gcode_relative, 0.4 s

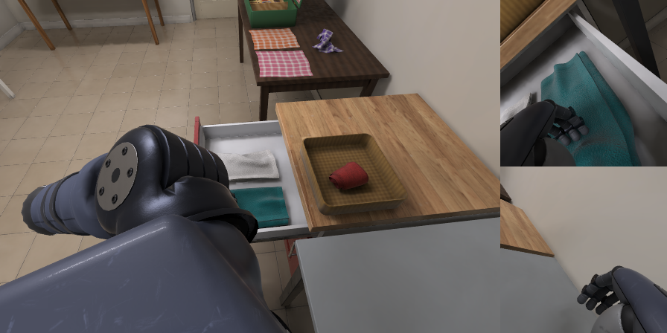R 437 -291 1012, 42 14 -90, 85 28 44, 39, tips 15 20 124, 21 74 125, 4 74 125, -12 75 122, -28 77 109. L 179 469 679, -2 0 -100, -94 34 2, 48, tips 15 -15 124, 21 -79 125, 4 -78 125, -13 -79 122, -28 -81 110. Base. Head 62 52. Camera 86 67 1449, 29 54 -79, 88 -47 0

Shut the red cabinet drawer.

T2 G91 G1 X-3.1 Y1.4 Z1.0 A0.7 B1.6 C0.1 S61.1
T2 M100 (thumb) -0.4 6.0 0.0
T2 M100 (index) 0.0 -6.4 0.1
T2 M100 (middle) -0.1 -6.1 0.0
T2 M100 (ring) 0.0 -7.3 0.0
T2 M100 (little) -0.4 -6.1 0.1
